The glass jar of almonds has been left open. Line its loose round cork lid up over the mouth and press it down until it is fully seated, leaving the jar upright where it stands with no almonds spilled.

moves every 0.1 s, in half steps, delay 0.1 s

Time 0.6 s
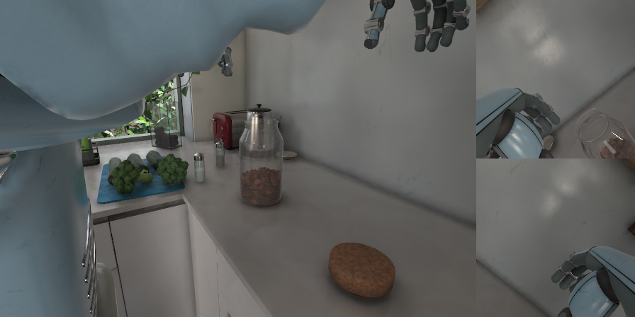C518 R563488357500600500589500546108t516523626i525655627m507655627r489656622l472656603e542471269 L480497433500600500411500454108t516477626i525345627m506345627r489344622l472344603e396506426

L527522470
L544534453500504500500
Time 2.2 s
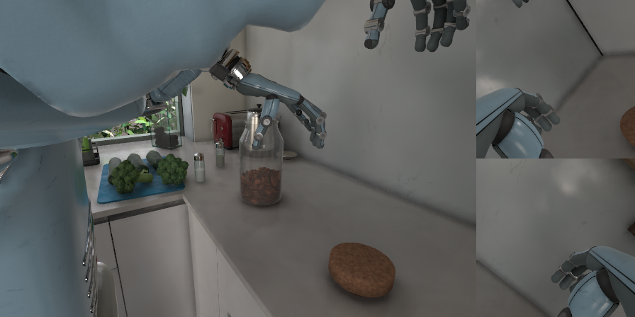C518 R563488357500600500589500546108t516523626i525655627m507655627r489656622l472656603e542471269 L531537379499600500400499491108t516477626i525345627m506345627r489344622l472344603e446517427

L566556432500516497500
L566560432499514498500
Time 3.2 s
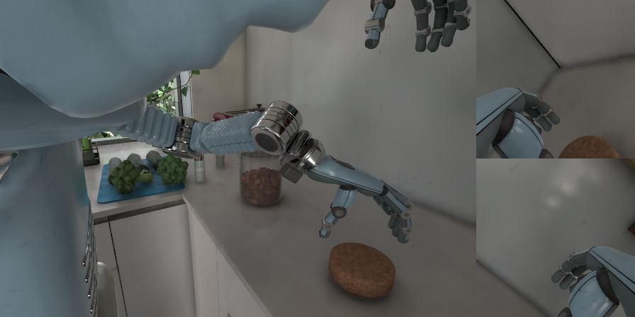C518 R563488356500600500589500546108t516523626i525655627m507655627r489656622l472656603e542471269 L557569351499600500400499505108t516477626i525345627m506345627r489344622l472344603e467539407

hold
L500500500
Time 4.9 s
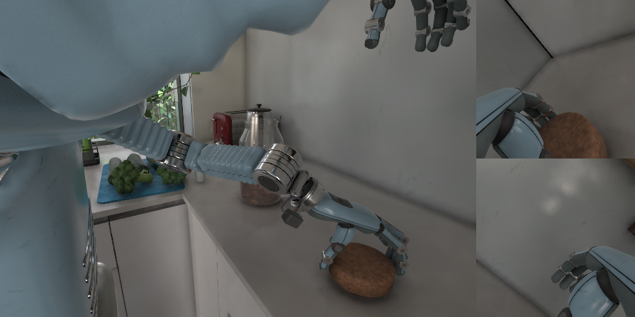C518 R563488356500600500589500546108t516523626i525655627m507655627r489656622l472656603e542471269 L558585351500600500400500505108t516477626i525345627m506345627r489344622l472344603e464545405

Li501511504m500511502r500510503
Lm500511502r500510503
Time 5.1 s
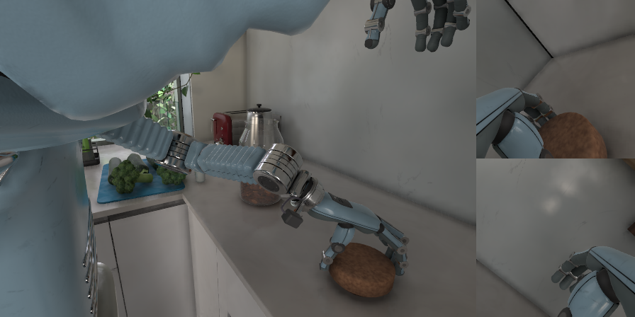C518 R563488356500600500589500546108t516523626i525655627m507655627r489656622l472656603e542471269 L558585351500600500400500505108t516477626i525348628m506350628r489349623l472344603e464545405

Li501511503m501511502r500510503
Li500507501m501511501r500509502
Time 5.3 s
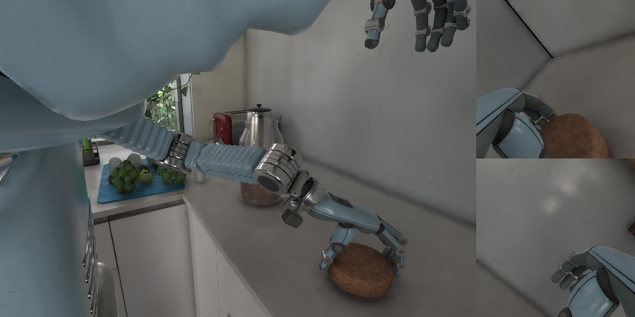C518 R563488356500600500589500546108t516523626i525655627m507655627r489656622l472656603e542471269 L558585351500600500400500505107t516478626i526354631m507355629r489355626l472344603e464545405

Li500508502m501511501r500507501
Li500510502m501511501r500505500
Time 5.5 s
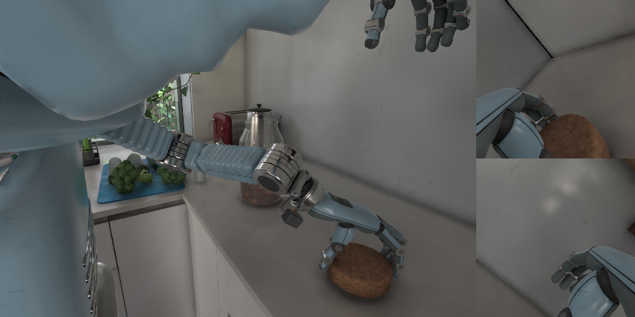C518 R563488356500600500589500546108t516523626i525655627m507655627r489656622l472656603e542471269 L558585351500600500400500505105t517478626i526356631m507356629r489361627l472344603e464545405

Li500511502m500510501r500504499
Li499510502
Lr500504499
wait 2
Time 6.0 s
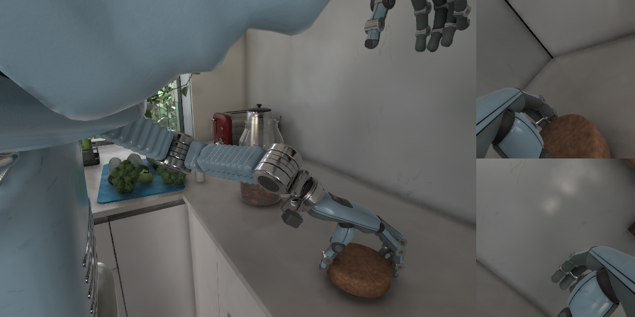C518 R563488356500600500589500546108t516523626i525655627m507655627r489656622l472656603e542471269 L558585351500600500400500505105t517478626i527357631m507357630r489363625l472344603e464545405

L497482503
L496462508
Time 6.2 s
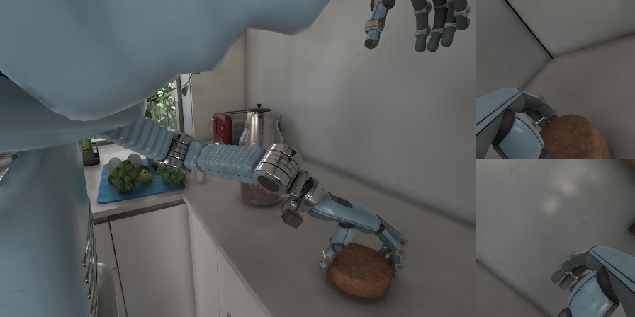C518 R563488356500600500589500546108t516523626i525655627m507655627r489656622l472656603e542471269 L558584351500600500400500504104t517478626i526357631m507357630r489363625l472344603e464545405

L496438517
L489420527
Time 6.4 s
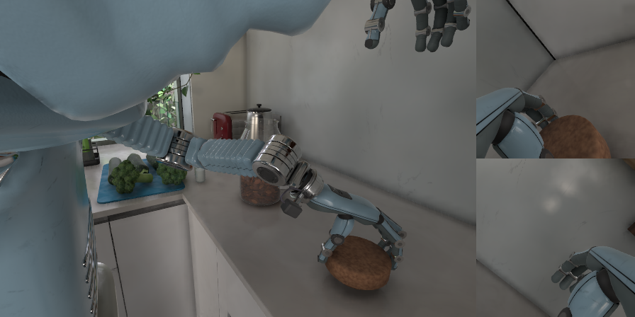C518 R563488356500600500589500546108t516523626i525655627m507655627r489656622l472656603e542471269 L557578353500600500400500504108t516483625i526359631m507358630r489364625l472344603e464542407

L482410538e492444540
L480408551e483438545
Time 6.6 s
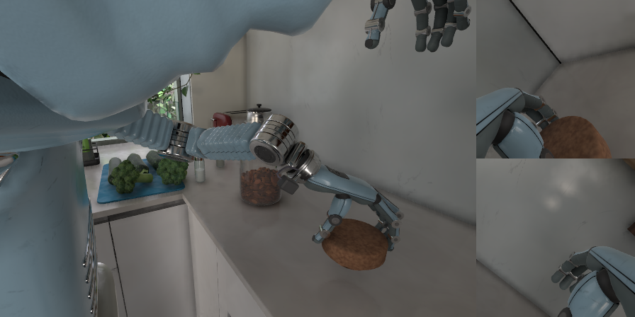C518 R563488356500600500589500546108t516523626i525655627m507655627r489656622l472656603e542471269 L555568357500600500400500505108t516484624i526359632m507358630r489364625l472344603e463536411

L476410559500498500500e475440545
L473414564
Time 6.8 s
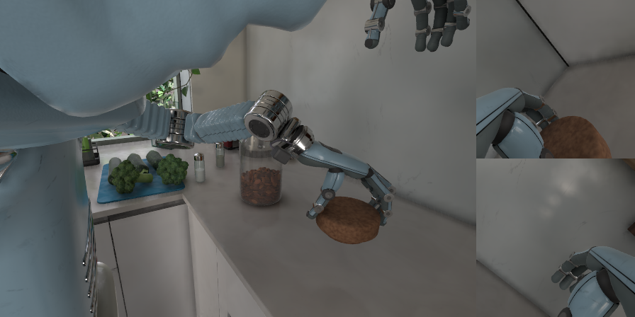C518 R563488356500600500589500546108t516523626i525655627m507655627r489656622l472656603e542471269 L553559364500600500400500504108t516484624i526359632m507358630r489364625l472344603e461530416

L473416567500498500500
R499498498 L470418570501496502500
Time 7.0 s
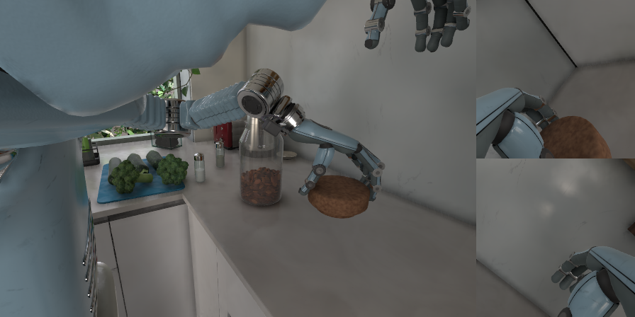C518 R563488356500600500589500546108t516523626i525655627m507655627r489656622l472656603e542471269 L550550371500600500400500503108t516484624i526359632m507358630r489364625l472344603e456524421

L469422573
L471424574500496500500
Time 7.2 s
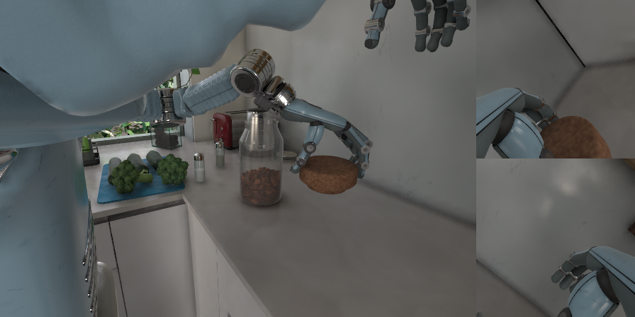C518 R563488356500600500589500546108t516523626i525655627m507655627r489656622l472656603e542471269 L547541379500600500400500502108t516484624i526359632m507358630r489364625l472344603e452518424

L469428578500496500500
L467430579500496500500
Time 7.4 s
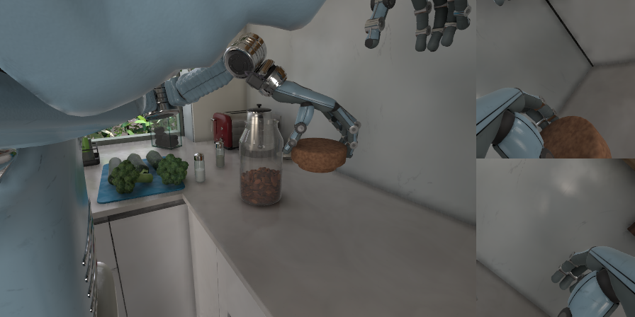C518 R563488356500600500589500546108t516523626i525655627m507655627r489656622l472656603e542471269 L543533387500600500400500501108t516484624i526359631m507358630r489364625l472344603e446513427

L466434581500496500500
L464438582500496500500
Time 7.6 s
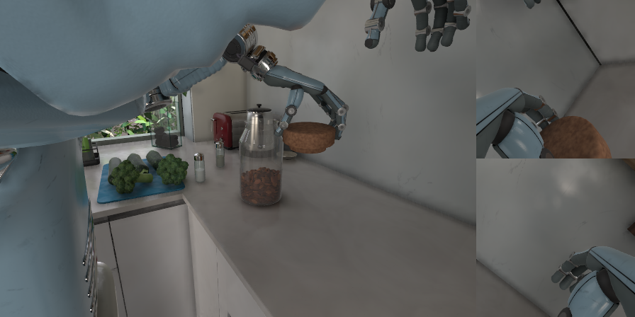C518 R563488356500600500589500546108t516523626i525655627m507655627r489656622l472656603e542471269 L540526396500600500400500499108t516484624i526359631m507358630r489364625l472344603e440508429

L463444586501496502500
L462450589501496502500
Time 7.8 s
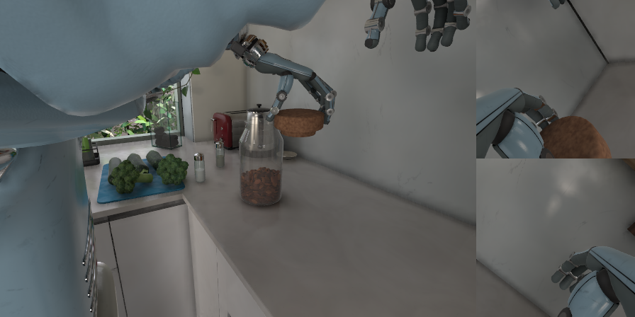C518 R563488356500600500589500546108t516523626i525655627m507655627r489656622l472656603e542471269 L536520405500600500400500498108t516484624i526359631m507358630r489364625l472344603e434504431

L462458592
L462464595500498500500
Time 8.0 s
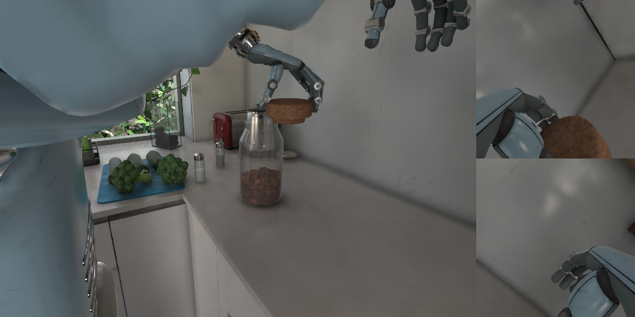C518 R563488356500600500589500546108t516523626i525655627m507655627r489656622l472656603e542471269 L532515415500600500400500497108t516484624i526359631m507358630r489364625l472344603e428501431

L459478597
L459492594500498500500
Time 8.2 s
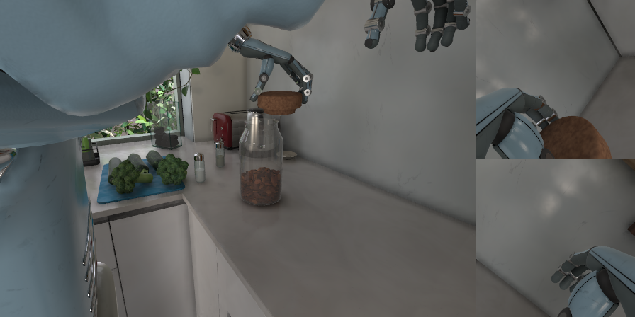C518 R563488356500600500589500546108t516523626i525655627m507655627r489656622l472656603e542471269 L527512426500600500400500497108t516484624i526359632m507358630r489364625l472344603e423500431

L464510585
L471522568
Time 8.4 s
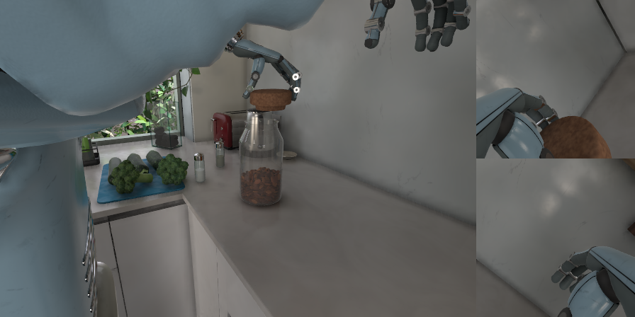C518 R562488356500600500589500546108t516523626i525655627m507655627r489656622l472656603e542471269 L523513436500600499400500497108t516484624i526359631m507358630r489364625l472344603e419500431

L480528545
L488526523501498502500e486500499
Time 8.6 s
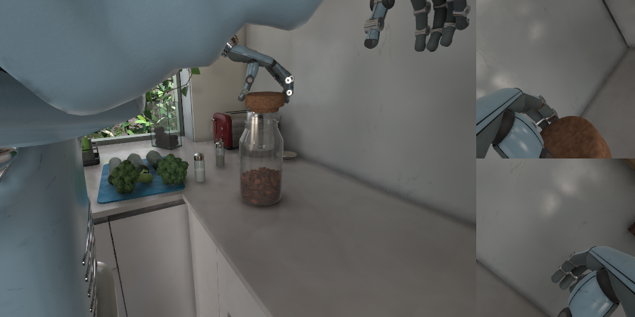C518 R562488357500600500589500546108t516523626i525655627m507655627r489656622l472656603e542471269 L521516441500600499400500497108t516484624i526359631m507358630r489364625l472344603e416501431

L496514508
hold
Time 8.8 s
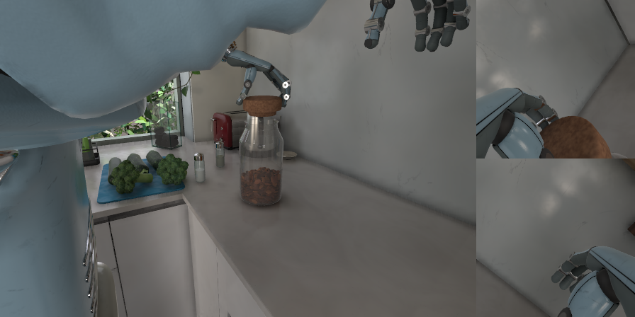C518 R563488356500600500589500546108t516523626i525655627m507655627r489656622l472656603e542471269 L521518443500600500400500496108t516484624i526359631m507358630r489364625l472344603e415500431

hold
hold
hold
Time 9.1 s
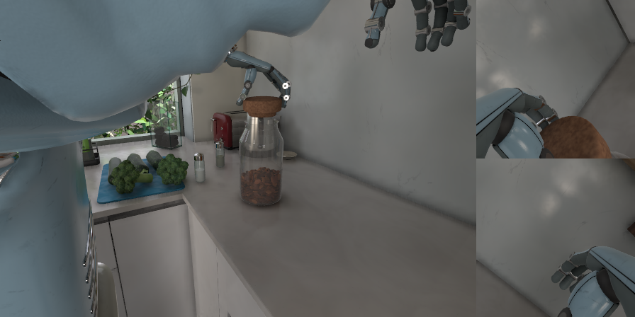C518 R563488356500600500589500546108t516523626i525655627m507655627r489656622l472656603e542471269 L521518443500600500400500496108t516484624i526359631m507358630r489364625l472344603e415500431

hold
L497508497496500501500
L497516497491500502500
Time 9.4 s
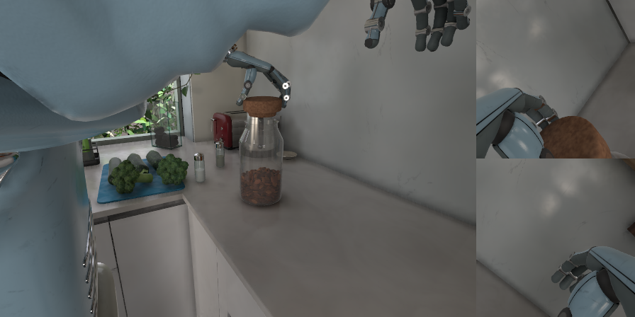C518 R563488356500600500589500546108t516523626i525655627m507655627r489656622l472656603e542471269 L521519442500600499400499496108t516484624i526359631m507358630r489364625l472344603e415501431

L496520498
L499520498
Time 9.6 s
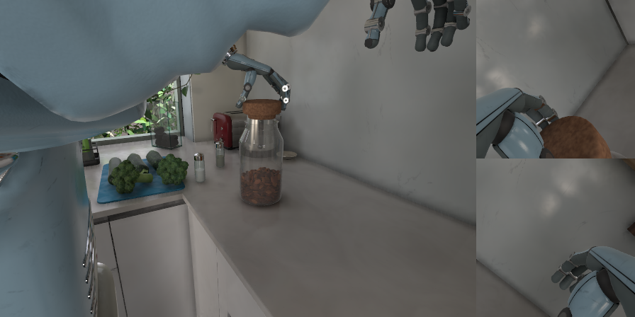C518 R563488356500600500589500546108t516523626i525655627m507655627r489656622l472656603e542471269 L520521442499600496400499496108t516484624i526359631m507358630r489364625l472344603e415502431

L499518498
L499518498
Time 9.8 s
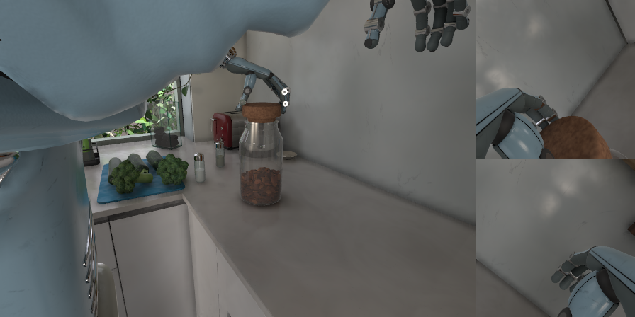C518 R563488356500600500589500546108t516523626i525655627m507655627r489656622l472656603e542471269 L520523442499600496400499496108t516484624i526359631m507358630r489364625l472344603e415502430

L499516498
L500514500
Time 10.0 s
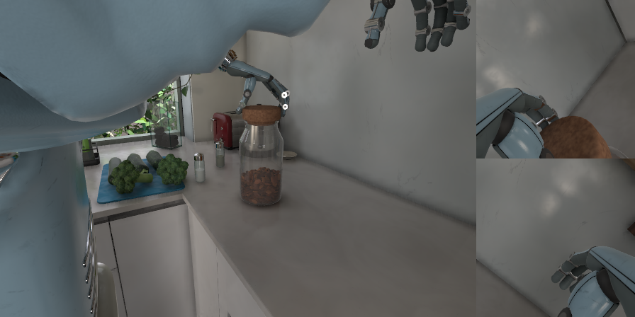C518 R563488356500600500589500546108t516523626i525655627m507655627r489656622l472656603e542471269 L520525442499600496400499496108t516484624i526359631m507358630r489364625l472344603e414503430

hold
L499504498
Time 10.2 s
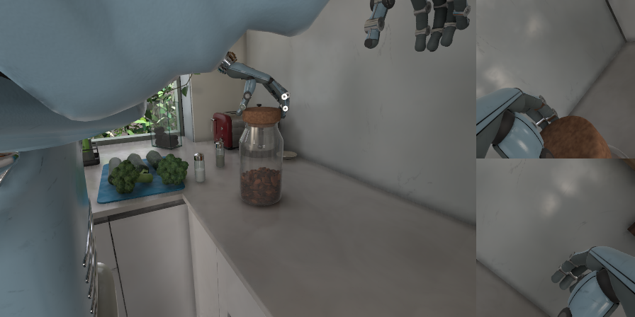C518 R562488356500600500589500546108t516523626i525655627m507655627r489656622l472656603e542471269 L520526442499600496400499496108t516484624i526359631m507358630r489364625l472344603e414503430

L499504498498500501500
hold
L500506500
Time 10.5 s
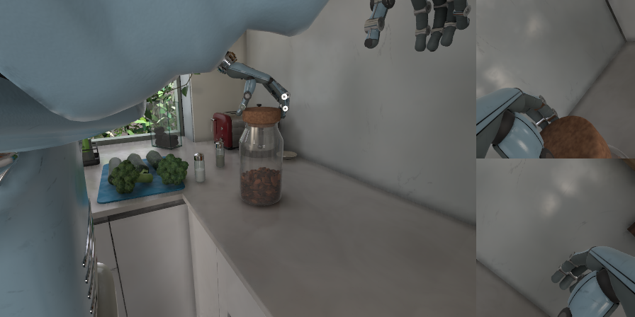C518 R562488356500600500589500546108t516523626i525655627m507655627r489656622l472656603e542471269 L520526442499600496400499496108t516484624i526359631m507358630r489364625l472344603e414503430

L499514498
L499522498
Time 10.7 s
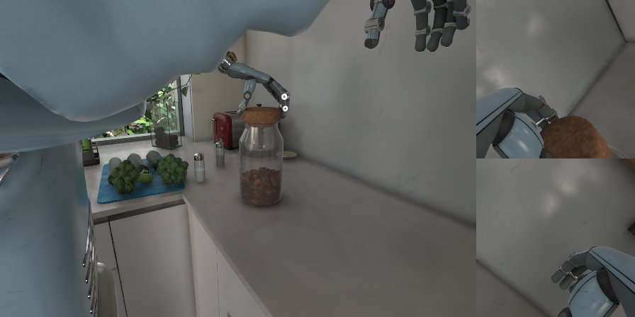C518 R562488356500600500589500546108t516523626i525655627m507655627r489656622l472656603e542471269 L520526442499600496400499496108t516484624i526359631m507359630r489364625l472344603e414504430

L500532500
L500538500
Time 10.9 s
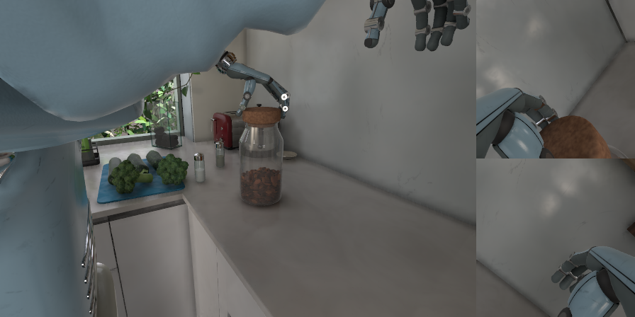C518 R562488356500600500589500546108t516523626i525655627m507655627r489656622l472656603e542471269 L520526442500600496400500496108t516484624i526359631m507359630r489364625l472344603e414504430

L499538498
L497536500
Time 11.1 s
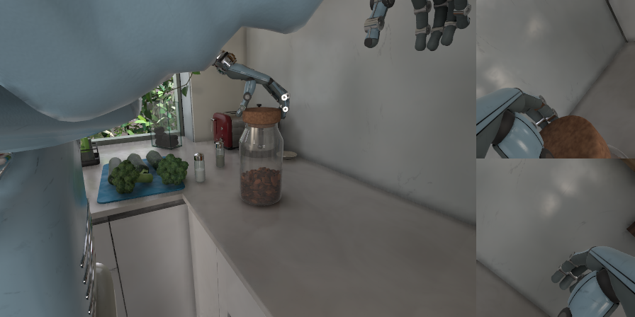C518 R562488356500600500589500546108t516523626i525655627m507655627r489656622l472656603e542471269 L520526442500600496400500496108t516485624i526359631m507359629r489364625l472344603e414504430

L498524501
L498512501
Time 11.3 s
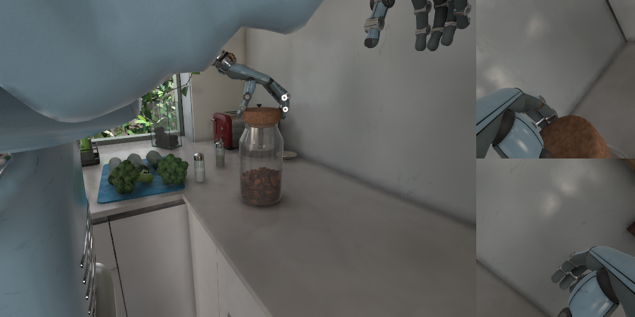C518 R562488356500600500589500546108t516523626i525655627m507655627r489656622l472656603e542471269 L520526442499600496400499496108t516485624i526359631m507359629r489364625l472344603e414504430

L497502500
L499496498
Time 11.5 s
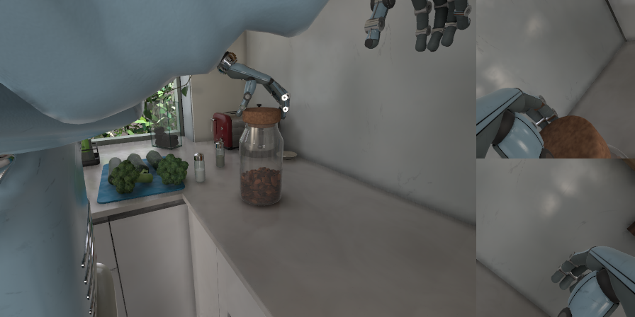C518 R563488356500600500589500546108t516523626i525655627m507655627r489656622l472656603e542471269 L520526442499600496400498496108t516484624i526359631m507359629r489364625l472344603e414504430

L499494498
hold
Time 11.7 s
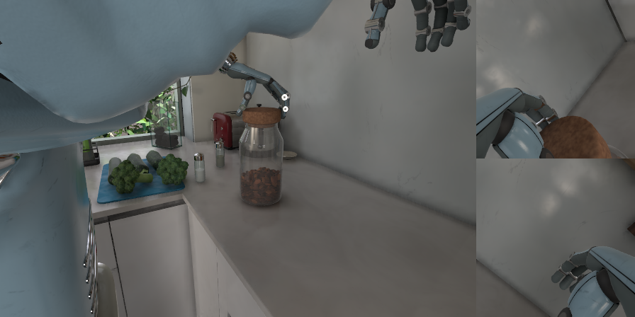C518 R563488356500600500589500546108t516523626i525655627m507655627r489656622l472656603e542471269 L520526442499600495400498496108t516484624i526359631m507358630r489364625l472344603e414504430

hold
L496498498t500497501i500504501m500504500r500501500
L493498498t500501500i500501500m500501500r500501500
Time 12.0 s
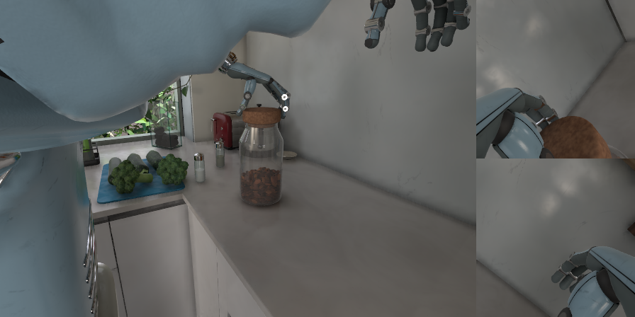C518 R563488357500600500589500546108t516523626i525655627m507655627r489656622l472656603e542471269 L520526442499600495400499496108t516484624i526359631m507358630r489364625l472344603e414504430

L490498498t500501499i500498500m500498500r500498500
L489494499t500502498i500496500m500496500r500496500
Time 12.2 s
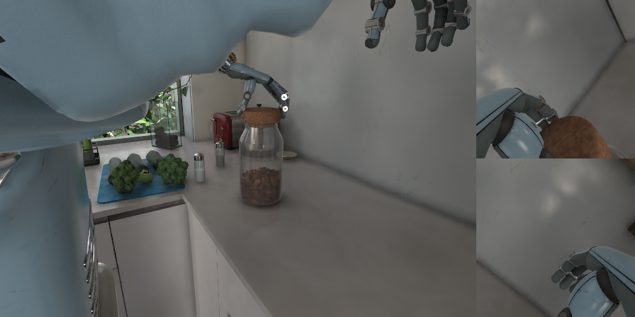C518 R563488356500600500589500546108t516523626i525655627m507655627r489656622l472656603e542471269 L520526442499600495400499496108t516485624i526358631m507358629r488364625l472344603e413503430

L490478498t500506498i499494500m500491500r500486500
R499500498 L492458499t500500501i499491498m500488499r500484498
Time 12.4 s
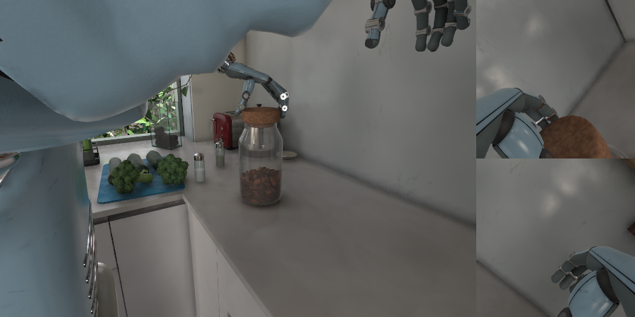C518 R563488356500600500589500546108t516523626i525655627m507655627r489656622l472656603e542471269 L519525442499600495400499496108t516486623i527354631m507354629r488361625l472344603e413502430

L486434499t500496502i498491496m499489497r500484497
L475420498t499498501i498492496m499494498r500492498
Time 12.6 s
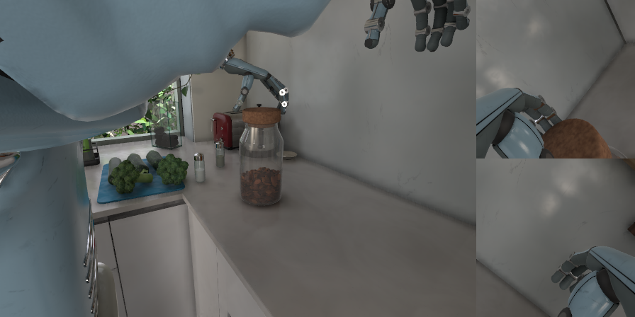C518 R563488356500600500589500546108t516523626i525655627m507655627r489656622l472656603e542471269 L518520442499600495400498496108t517482625i526349630m507346629r488349624l472344603e413500430

L456420498t499498501i499497498m499500499r500497499
L438430497m500502500e447450484
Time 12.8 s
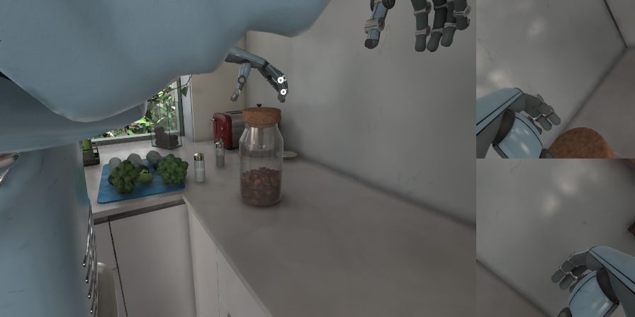C518 R563488356500600500589500546108t516523626i525655627m507655627r489656622l472656603e542471269 L515510442499600495400499496108t516481626i524344627m506342627r488344623l472344603e411495430

L429452497t500501499i501502500e434448477
L431470495e433454473
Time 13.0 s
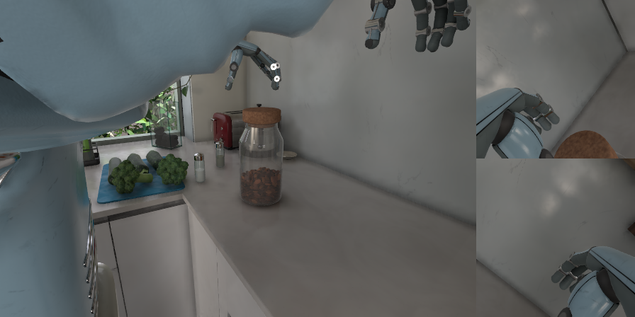C518 R563488356500600500589500546108t516523626i525655627m507655627r489656622l472656603e542471269 L507504442499600496400499496108t516475628i524344627m506344627r488344623l472344603e404489427

L448486497t500503499
R500500500 L466494497t500498500
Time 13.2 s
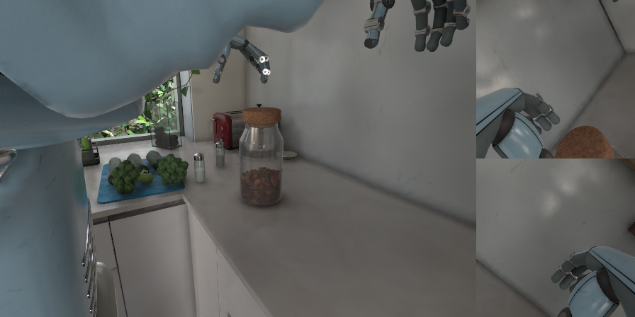C518 R562488356500600500589500546108t516523626i525655627m507655627r489656622l472656603e542471269 L500501441499600496400499496108t516478626i525345627m506344627r488344623l472344603e398486425

L483498498
L496500498t500499500
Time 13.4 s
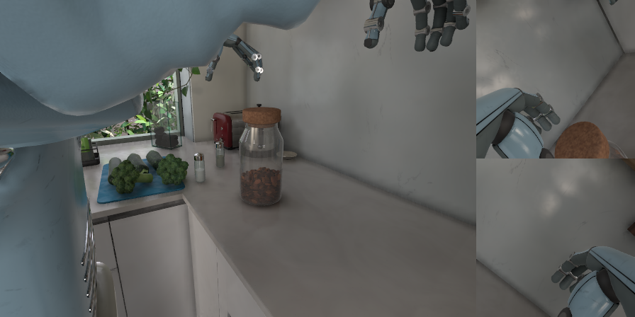C518 R562488356500600500589500546108t516523626i525655627m507655627r489656622l472656603e542471269 L497500441499600496400499496108t516478626i525345627m506344627r488344623l472344603e396487424

L499500498
hold
